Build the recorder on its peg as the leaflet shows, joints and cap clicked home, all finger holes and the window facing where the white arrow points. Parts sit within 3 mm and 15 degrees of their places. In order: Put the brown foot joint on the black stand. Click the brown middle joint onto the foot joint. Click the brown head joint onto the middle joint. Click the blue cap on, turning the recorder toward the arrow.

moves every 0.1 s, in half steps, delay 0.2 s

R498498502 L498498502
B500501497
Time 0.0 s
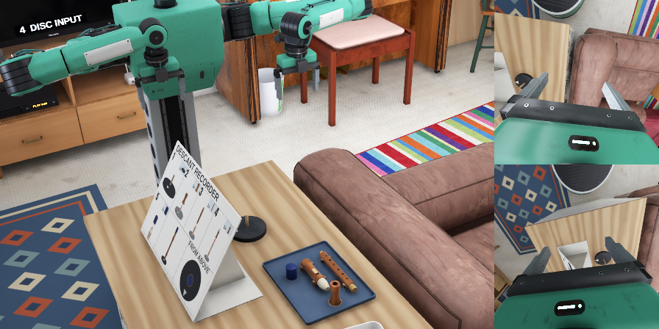C532 R423710684500600500593499536110e335669658 L524718701500600501593500537110e577675776

B499505490
B497510479
B495515469
B495519460
B494523450
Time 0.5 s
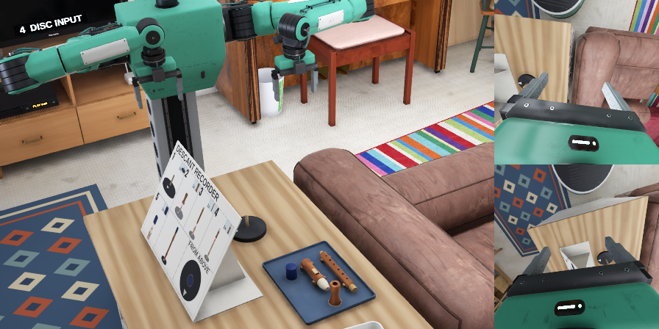C532 R420710686500600501595499530110e330669666 L521718697500600501595500531110e579675769

B493526443
B492530437
B492533431
B492535425
B492536423
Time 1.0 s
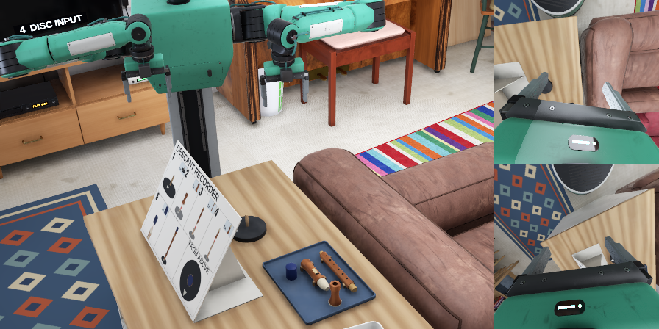C532 R410710696501600500600499508110e318669697 L511718685500600501600500509110e583675741

B492536422
R500500502 B492536422
B491536424
B491535426
B492532430
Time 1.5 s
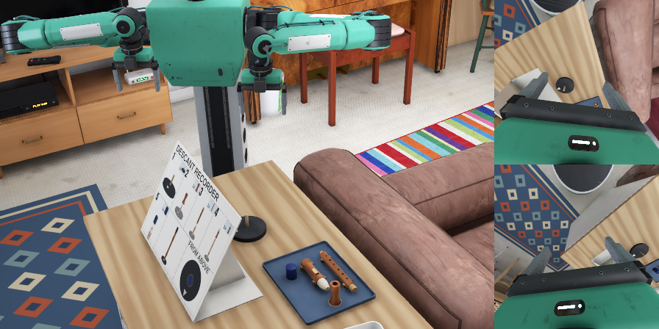C532 R400710712501600500598499478110e312669740 L493718671500600501598500479110e579675704

B493529436
B493527443
B494524450
B495519459
B496514469
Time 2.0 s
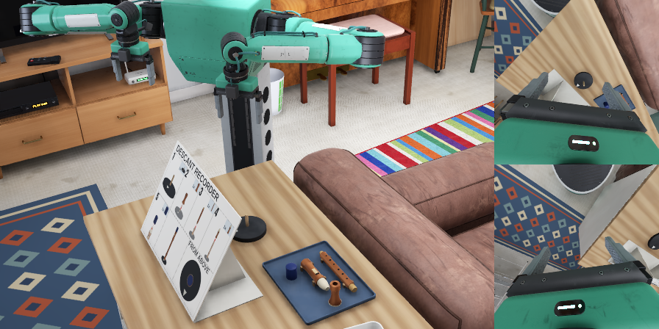C532 R396710727501600500590499456110e317669774 L477718665500600501590500457110e568675676

B497509479
B499505489
hold
hold
hold
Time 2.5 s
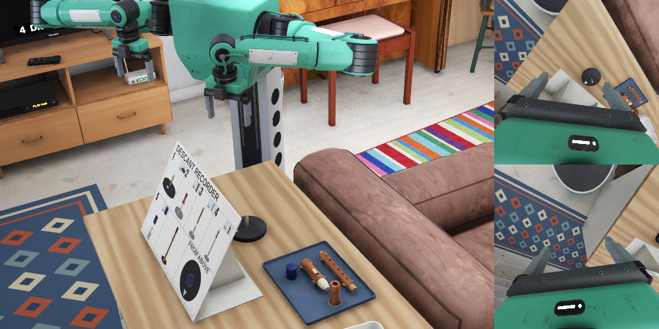C532 R396710731501600500586499450110e320669784 L472718664501600501587500451110e563675669

hold
L512506482496496501497
L523514458492490500492
L533522437490484500500
L540526420485482501494
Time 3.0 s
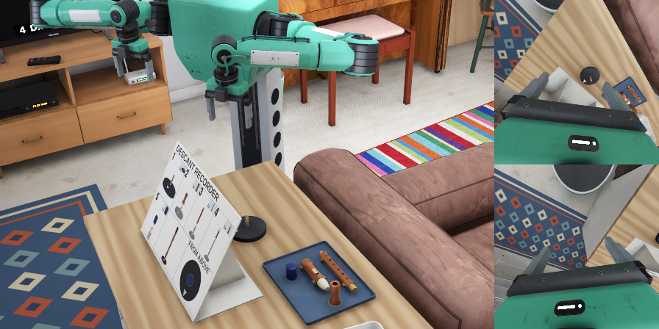C532 R396710731501600500587499450110e320669784 L475720660500600498589499454102e566676670

L546528411484480501500
L548528412484480501494
L546528411485480501500e524510513
L547528409484478501494
L547526407484478501500
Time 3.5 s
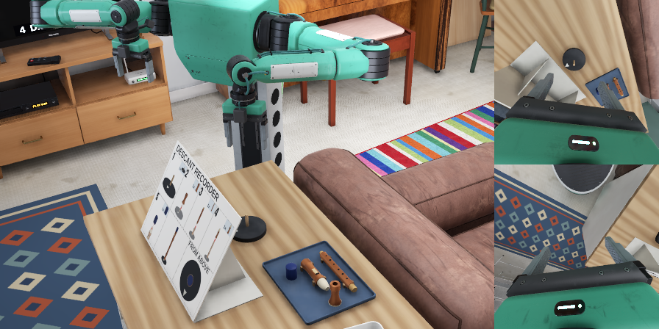C532 R396710731501600500587499450110e320669784 L487728636501599485596495472090e574681674

L547528409484478501495
L547528409482478500500
L549526410482480500494
L549526410482478500500e496504497
L546526411482478500494
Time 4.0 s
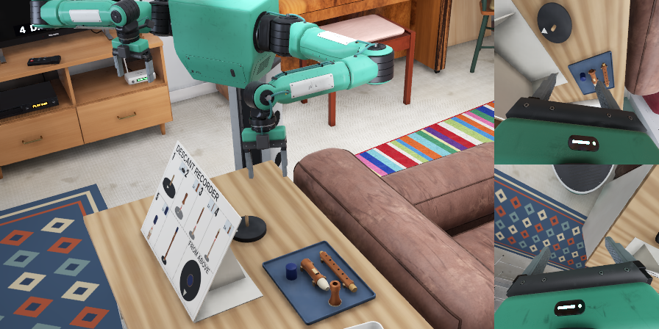C532 R396710731501600500587499450110e320669784 L501737610506595471599492493073e576685675

L546528411482480500500
L546530411481480502494
L546532413481480502500
L547534416484480501494
L548536414482478500500e467514479
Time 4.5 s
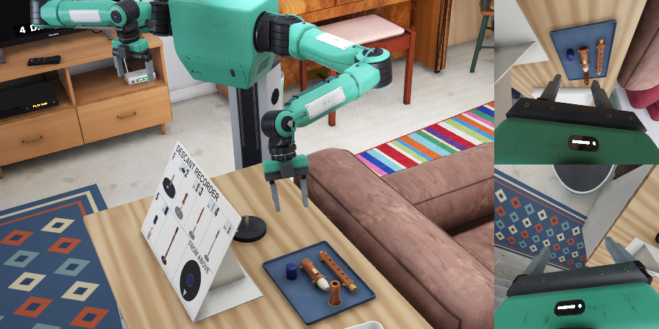C532 R396710731501600500587499450110e320669784 L515746585512590457599493514061e574688673

L546536413479478502494e465516479
L545538415479478502500e460518478
L544540423480478500500
L535540438484484501500
L524544454489490502500
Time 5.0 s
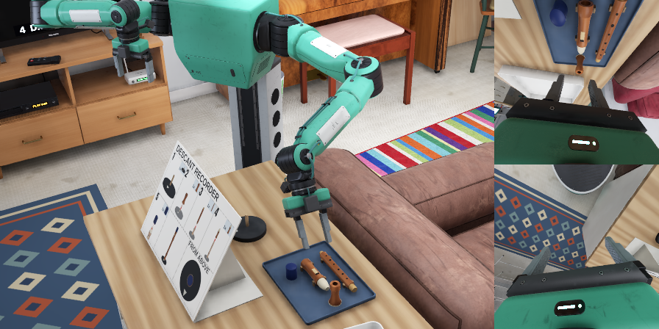C532 R396710731501600500587500450110e320669784 L529757561522581446593498535049e565693668

L514540470
L505532485
L501516496498500500500
hold
hold
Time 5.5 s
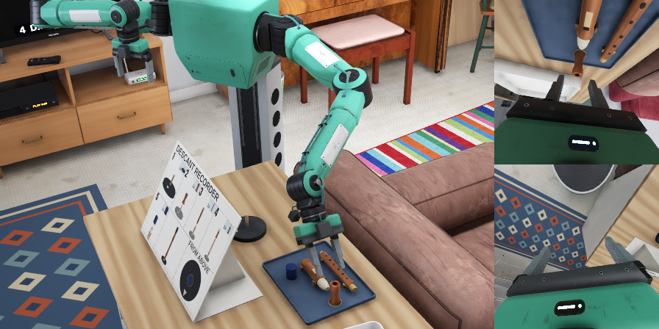C532 R396710731501600500587499450110e320669784 L533767553524579444592500540049e559699665

L498496502
hold
hold
hold
hold
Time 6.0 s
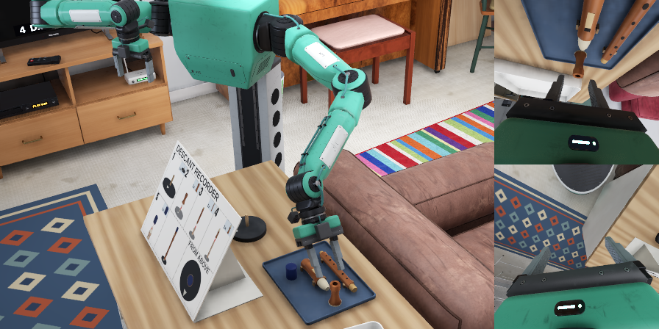C532 R396710731501600500587499450110e320669784 L533768553524579444592500540049e559699665

L499494506
hold
L499494506
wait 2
L500496500500508500500
L502494498500518500500
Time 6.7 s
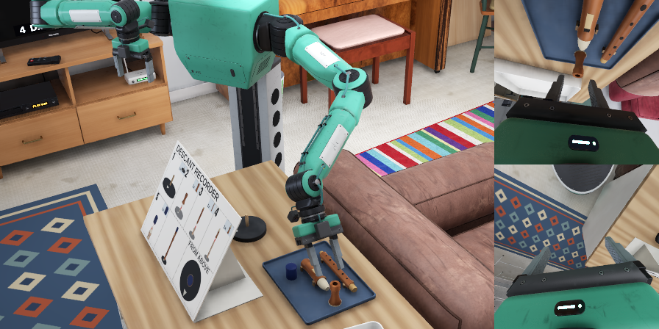C532 R396710731501600500587499450110e320669784 L533767554524579444592500540049e559698666

L506490499500528502500
L507490497502534502500
L506490499502536502500
L504488499499536504500e520498510
L502490500498536502500e518498512
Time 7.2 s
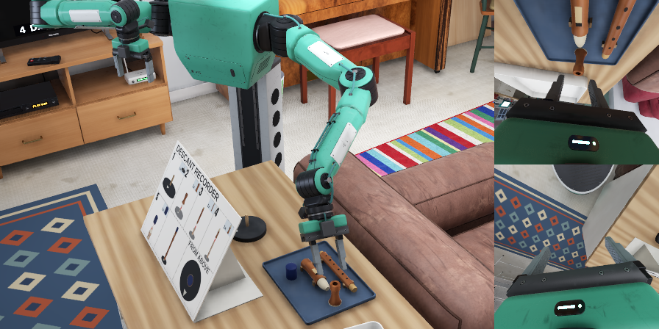C532 R396710731501600500587499450110e320669784 L534766553510580441598501518049e566699669

L502490502496536501500e516502509
L501490506498536502500
L502490509498536502500
L500492508496538501500
L500494508494538499500
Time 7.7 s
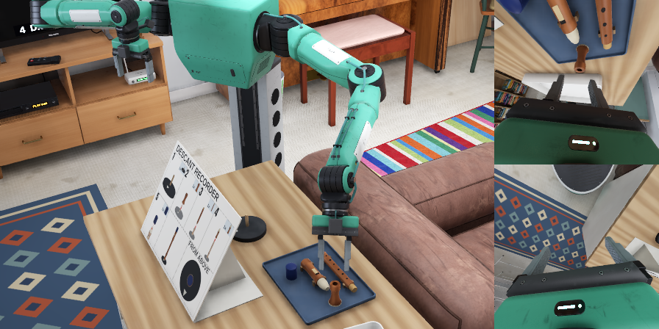C532 R396710731501600500587499450110e320669784 L535764553487579440599503483049e572699672

L502496511492538498500
L504498511492536500500
L509506508494532501500
L511514504494526499500
L514518501496516499500
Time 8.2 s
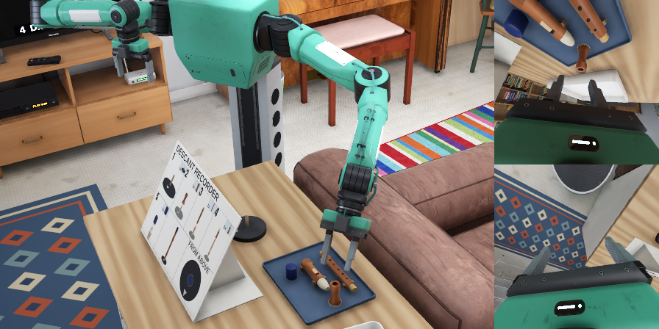C532 R396710731501600500587499450110e320669784 L536764555466575444587502450049e575704674

L515518499
L508510500
L504500503
hold
hold
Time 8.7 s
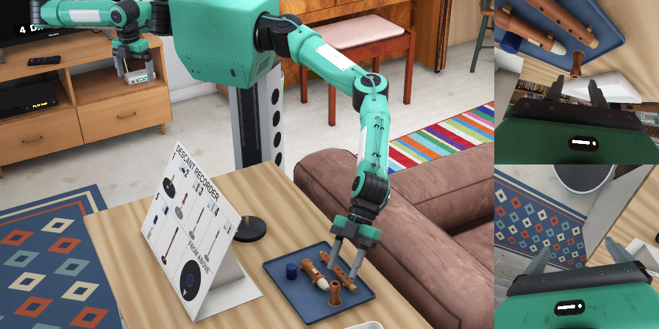C532 R396710731501600500587499450110e320669784 L539768554461574446581500442049e573707674

L491510494
L483522484
L478530479
L480526480
L483522482
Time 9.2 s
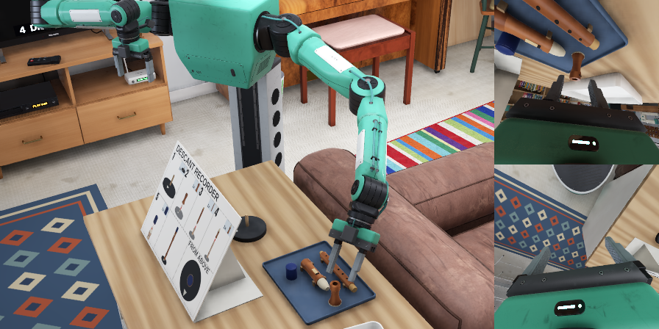C532 R396710731501600500587499450110e320669784 L537772551461574446581500442049e567710671

L488516487
L493508496
hold
L499496504
hold
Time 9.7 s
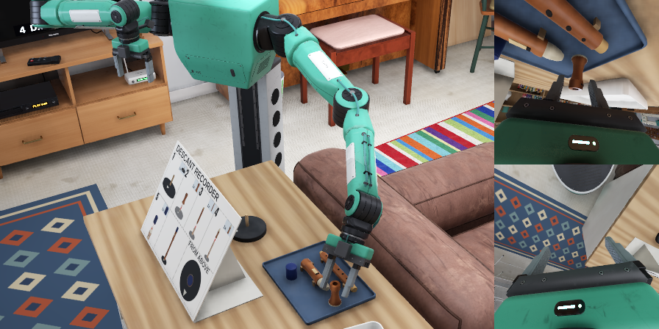C532 R396710731501600500587499450110e320669784 L534777547461574446581500442049e559714668

L497496504500500500460
L499496504500500500460
L499494504500500500465
hold
L499496504
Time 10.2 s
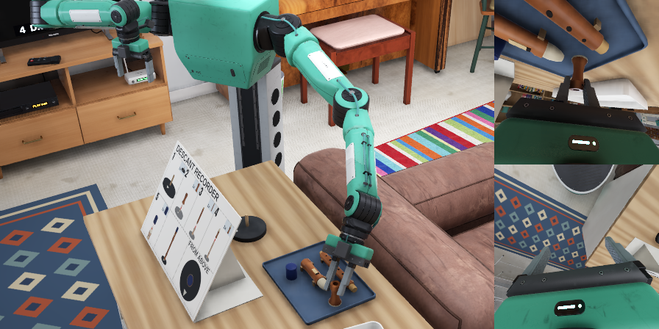C532 R396710731501600500587499450110e320669784 L534777547461574446581500442025e559714668

hold
hold
hold
L497472505
L494444509e522466502
L489422522500496498500
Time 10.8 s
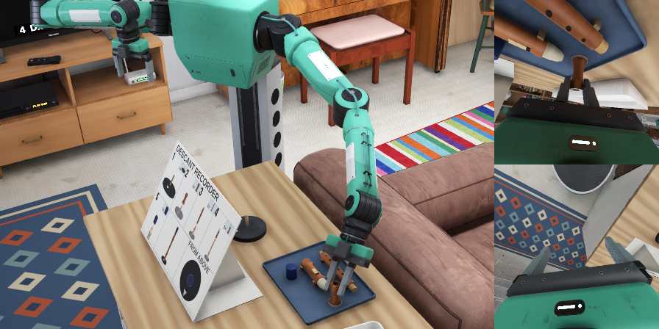C532 R396710731501600500587500450110e320669784 L533776547461574446581500442025e560713668

L478414538504490499500
L466422556509480498500
L458436569513472496500
L450450578513466496500
L449462580511466498500
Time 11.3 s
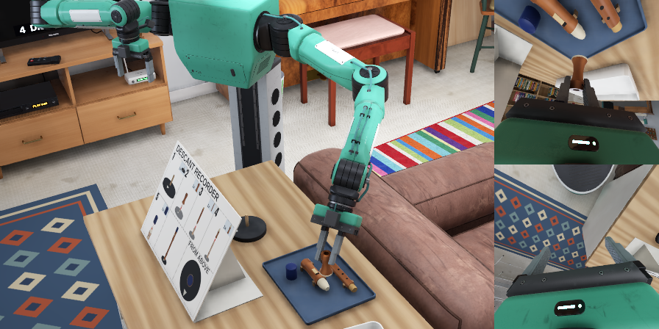C532 R396710731501600500587500450110e320669784 L526756559471578445589501455025e575697674

L447472581507464497500
L447478581505462497500
L449486580503462496500e495488495
L450490578501464496500e484488491
L447494579498464498500e477494483
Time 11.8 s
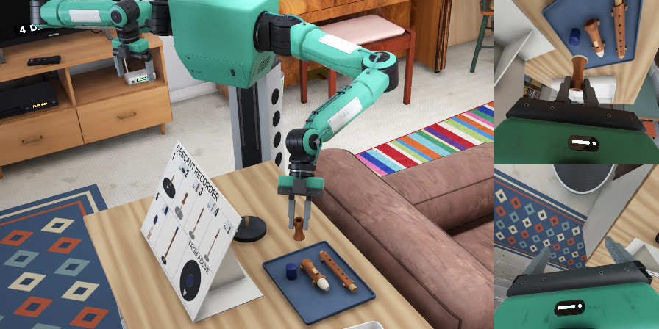C532 R396710731501600500587500450110e320668784 L513750580493582443599500488025e580691678

L447500579498462498500e468500477
L445502581496462497500e457500471
L447506581495462497500e449502467
L450508578494462499500e445508467
L453510574494464501500e441508468
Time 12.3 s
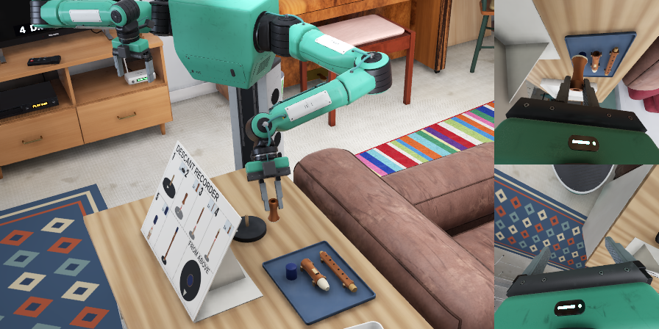C532 R396710731501600500587500450110e320669784 L498750601516579441597497523025e572691672

L455516573492466498500e433508466
L458518569492468498500
L462520560494476501500
L468520549496484501500
L479518533
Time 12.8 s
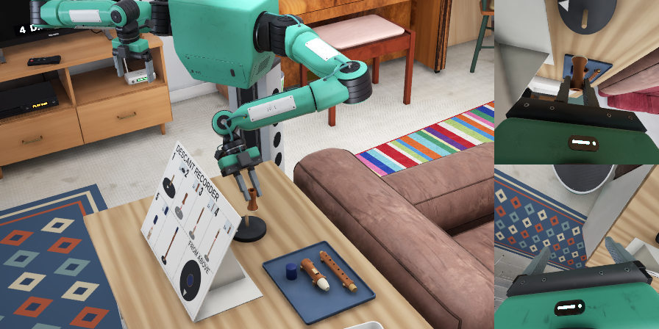C532 R396710731501600500587499450110e320669784 L486754619534575443586500551025e557694664

L487518522500498500500
hold
L499502504
hold
hold
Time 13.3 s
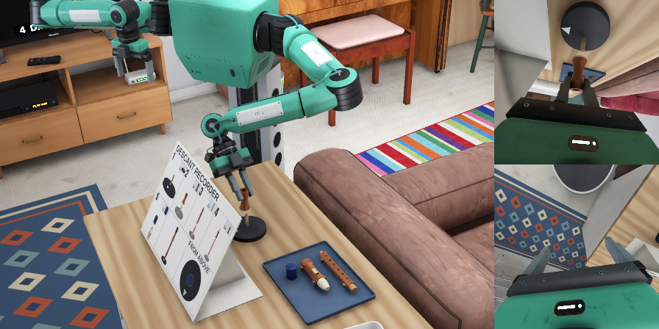C532 R396710731501600500587499450110e320669784 L482758624536574444584500554025e552696663

hold
hold
hold
L502500500
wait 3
L501506504
L503514507
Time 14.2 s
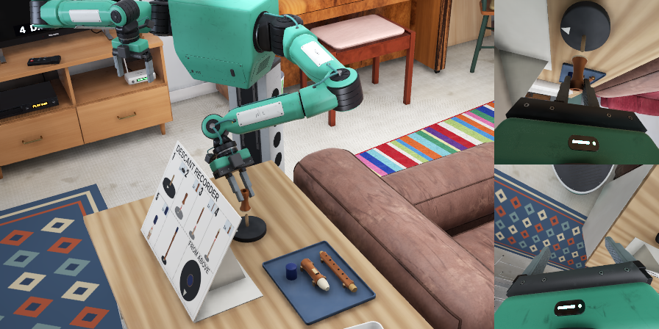C532 R396710731501600500587499450110e320669784 L482759624536574444584500554025e552696663

L503520505
L502522502
L500516502e490504498
L500508502e490500498
L500506502e492504498
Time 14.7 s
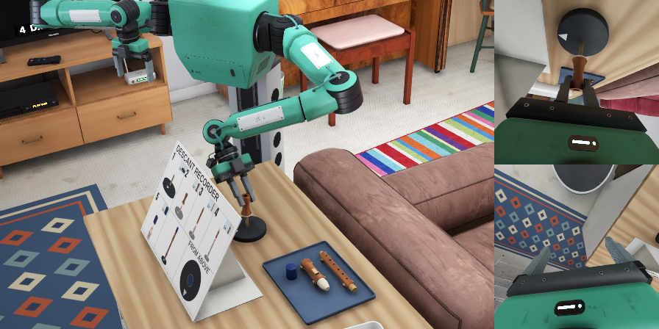C532 R396710731501600500587499450110e320668784 L483764625536574444584500554025e552698663

L500508502e496502497
Le495500497
hold
hold
hold
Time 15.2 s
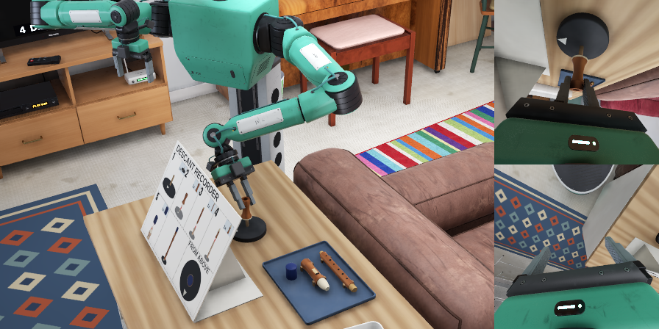C532 R396710731501600500587499450110e320669784 L483766624536574444584500554025e551699663

L500512502
L500524502
L500530502
L499528504
L501524504
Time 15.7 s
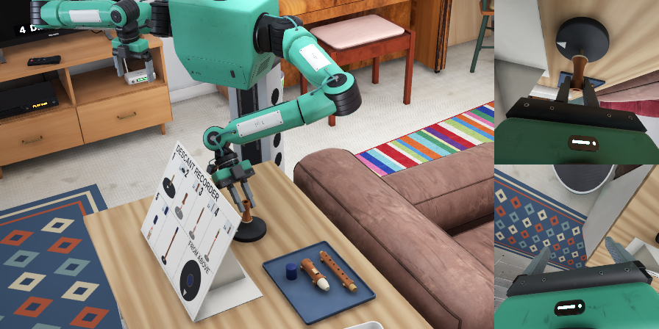C532 R396710731501600500587499450110e320669784 L483770624536574444584500554025e551701662

L502518502
L500508502
hold
hold
L500500502502500500527
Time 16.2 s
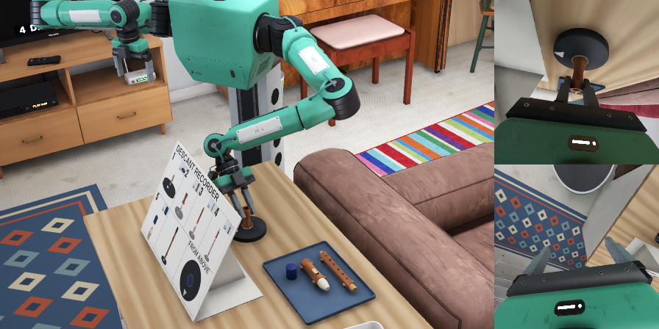C532 R396710731501600500587499450110e320669784 L483774625536574443584500554025e550703662

hold
hold
hold
hold
hold
L499476506
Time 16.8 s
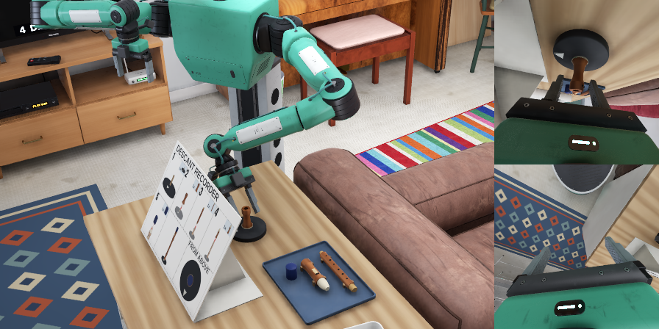C532 R396710731501600500587499450110e320669784 L483774625536575444584500554052e550703662

L500454508500500500496e506476499
L515440497505500503500
L535438478513502507500
L555452458519504508500
L567472442522504511497
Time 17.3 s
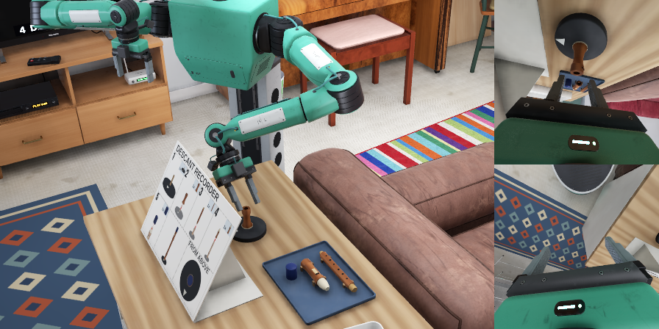C532 R396710731501600500587499450110e320669784 L486763623534578447585499553048e556697664

L570486436524504513500e552486525
L570494436526504513500e544488523
L568498436524502513500e529496516
L569502438524502511500e516500509
L569510438522502511500
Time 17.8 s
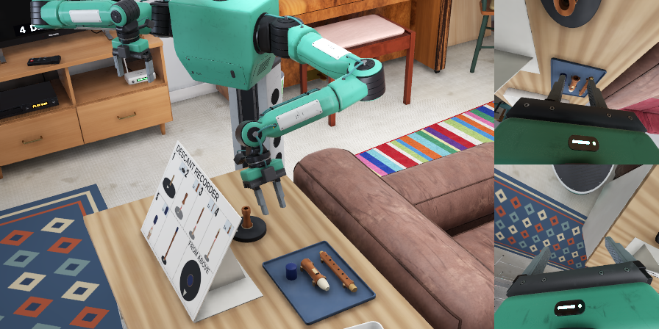C532 R396710731501600500587499450110e320669784 L505760606522592467586497550045e571694671

L570516436522502513496
L567522440522502513500
L566528444520502512500
L566532446520504512500
L563532451520508512500
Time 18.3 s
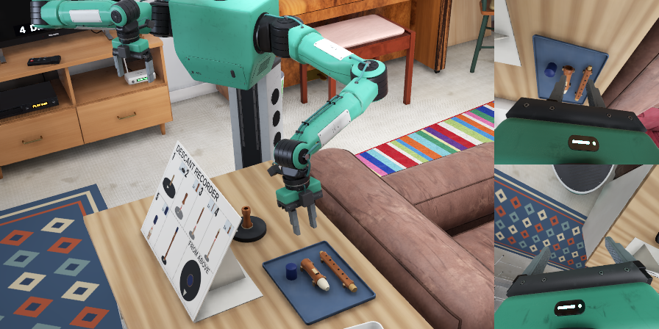C532 R396710731501600500587499450110e320669784 L523764590512598486588497548041e572695672

L553534462514508511500e456520477
L538534473509506508500e459520482
L521532488503504505500e470522486
L509530498e481516492
L502518502
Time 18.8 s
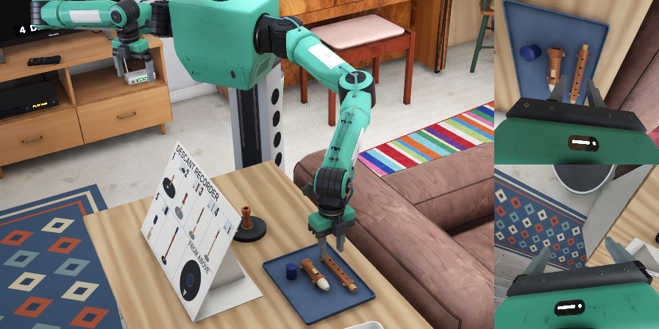C532 R396710731501600500587499450110e320669784 L537775579500600500590500543041e562702667

hold
hold
hold
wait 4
L501510504
L501524504
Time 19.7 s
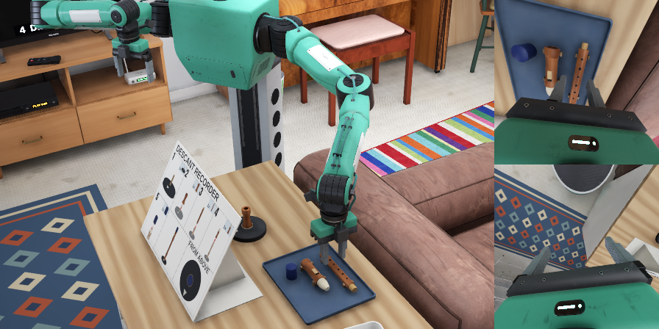C532 R396710731501600500587499450110e320669784 L537778579500600500590500543041e561703667

L501534504
L503534505
L501528506
L501520506
L499508504
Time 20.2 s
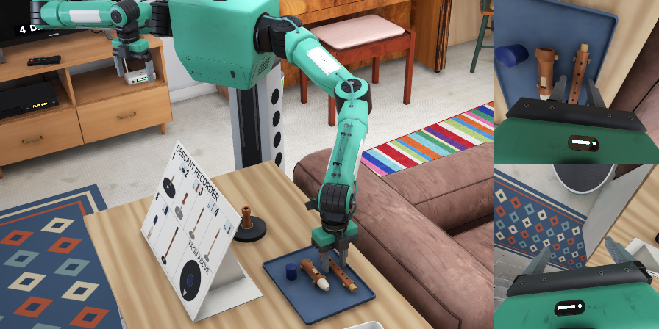C532 R396710731501600500587499450110e320669784 L538787579500600500591500543041e560707667

L500500502
hold
hold
L500500502500500500460
hold
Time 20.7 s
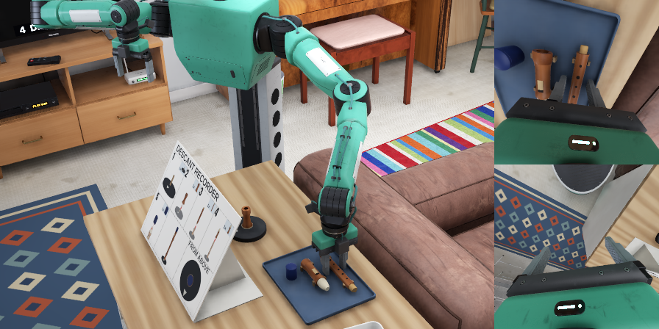C532 R396710731501600500587499450110e320669784 L538788579500600500590500543041e559708667

hold
hold
hold
hold
hold
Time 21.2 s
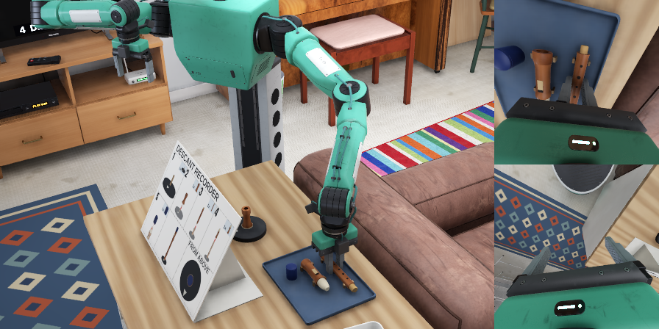C532 R396710731501600500587499450110e320669784 L538788579501600500590499543020e559708666

hold
L499476504
L496450507
L487428514496502501500
L478420520490504500500e538462512
L475428515480508496500e543460521
L473444511470510496500e549474528
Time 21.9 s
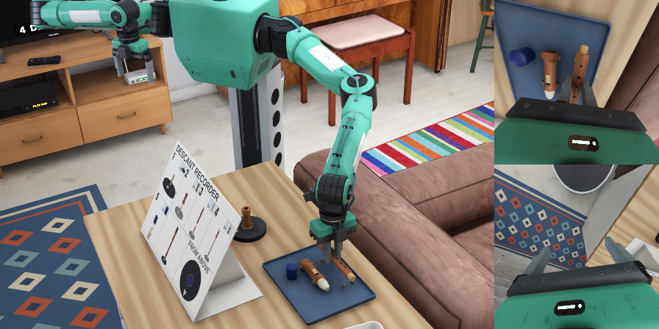C532 R396710731501600500587500450110e320669784 L536775581501600496591501541020e567701669

L473456513466512497500
L470464516466512497500
L468470518466512497500
L467476522466512497500
L466478526466512497500
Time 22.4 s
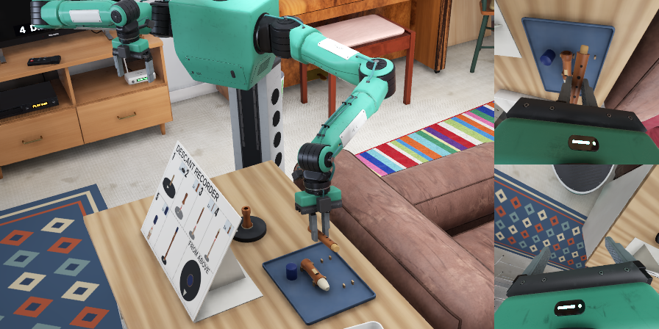C532 R396710731501600500587499450110e320669784 L529764584502595469595508531020e578696676

L466480528467512500500
L464482529467514500500
L463482531467516500500
L465482532467516500500
L463478533467514502500
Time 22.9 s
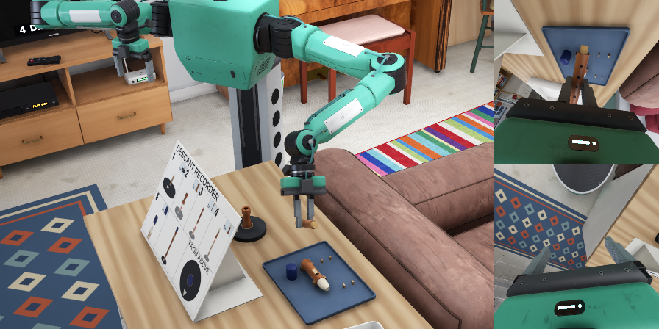C532 R396710731501600500587499450110e320669784 L518759592498578438598514513020e588697685

L462478535467516502500
L463476533467516500500
L465476534467516500500
L462474535465518501500
L460474537465518501500
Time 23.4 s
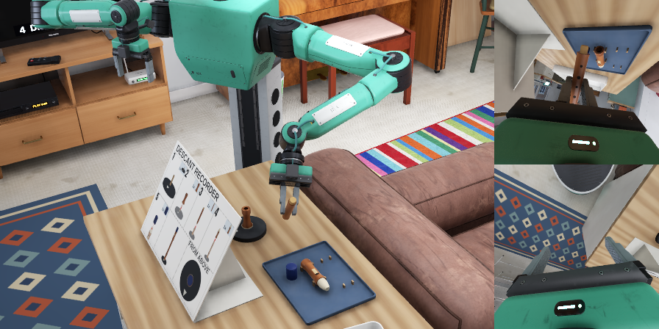C532 R396710731501600500587499450110e320669784 L509754599488558419599515496020e592698689

L462474535467516500500
L462476535467516500500e498504498
L462480537467516500500e495506495
L457480542467518500500e489512492
L452484547467518500500e484516487
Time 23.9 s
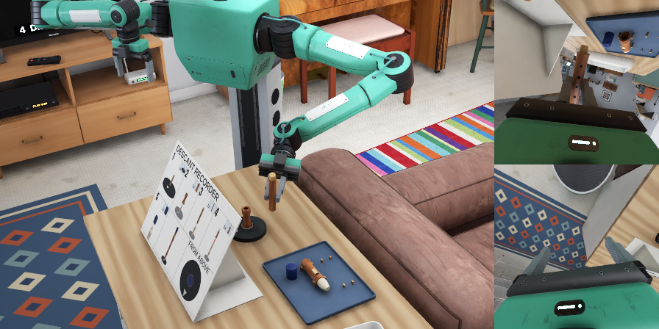C532 R396710731501600500587499450110e320669784 L497747610472528408596510474020e594700690

L452490547467516502500
L456498544471514502500
L461502541479510502500
L466506536487506502500
L474510527494504501500
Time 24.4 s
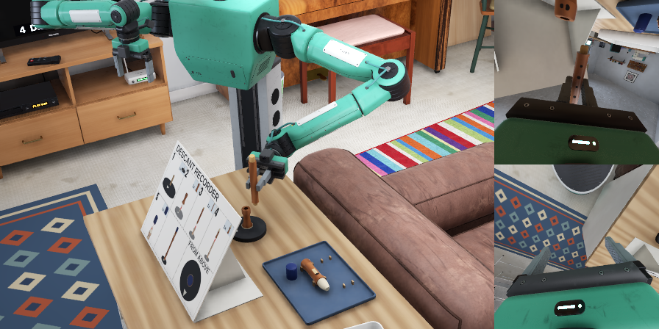C532 R396710731501600500587499450110e320669784 L485746621459503409591502459020e590705687

L482512519
L492508511
hold
hold
hold
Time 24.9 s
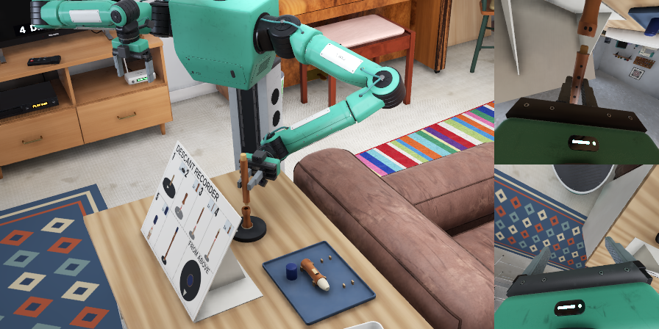C532 R396710731501600500587499450110e320669784 L481749625457500409591501457020e587708684

hold
hold
L500498500
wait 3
L496502501498494500500
L492506498498490500500
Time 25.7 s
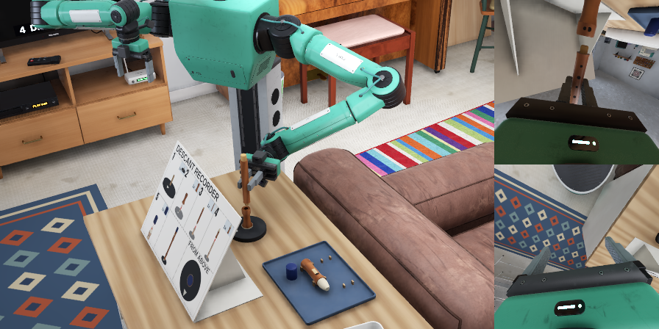C532 R396710731501600500587499450110e320669784 L481749625458500409591501458020e587708684

L494508499
L498508502
L501508504
L501508504
L500506502
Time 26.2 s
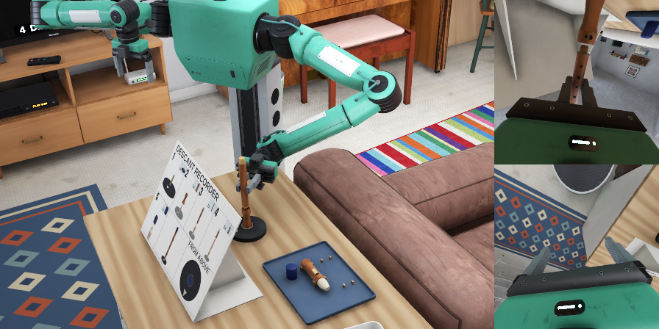C532 R396710731501600500587499450110e320669784 L480751625462499408592500462020e584711682

L498504502e489498492
hold
L500500502
hold
hold
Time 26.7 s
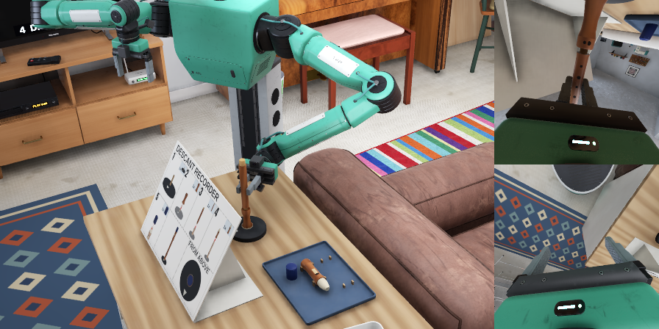C532 R396710731501600500587499450110e320669784 L480753625462499408592500462020e583710682

L500502502
L500504502
L500508502
L500510502
L500512502
L498514500
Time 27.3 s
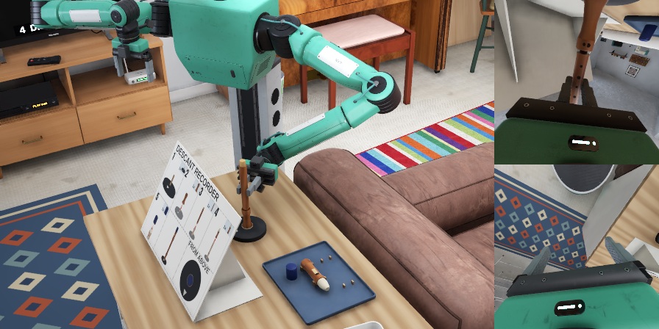C532 R396710731501600500587499450110e320669784 L480753625462499408592500462020e582711681

L498516500
L500516500
L500518502
L502520502
L502524502
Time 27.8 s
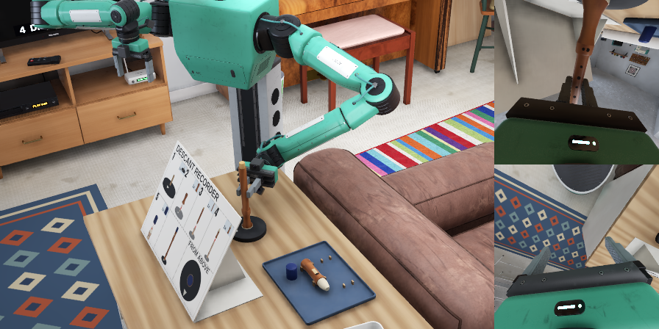C532 R396710732501600500587499450110e320669784 L480755625462497408592500462020e582712681

hold
hold
hold
L502508502
L502500502506500499526
L499498504504500499500
